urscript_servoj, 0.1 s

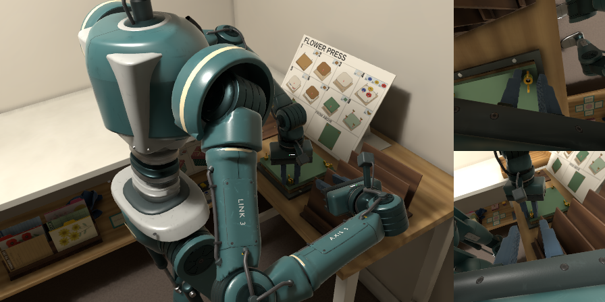R joints -39 34 33 120 -68 79 -83, 267 -278 184, 31 87 -38, 94 -33 1, 32. L joints 75 -7 -113 85 -104 68 -31, 323 -102 48, -1 0 -100, -79 62 1, 24. Torso joints 488. Base. Camera -291 -699 793, 45 66 -60, 79 -61 -9
servoj([-0.6830, 0.6004, 0.5683, 2.0873, -1.1877, 1.3774, -1.4404]) # right
rq_move(182) # right
servoj([1.3010, -0.1185, -1.9803, 1.4796, -1.8122, 1.1809, -0.5353]) # left
rq_move(198) # left
set_torso([0.488])
set_base([0.000, 0.000, 0.0000])

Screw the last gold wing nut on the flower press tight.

servoj([1.2667, -0.1034, -1.9403, 1.4807, -1.8494, 1.2189, -0.0314]) # left
rq_move(166) # left
set_base([0.000, 0.000, -0.0001])
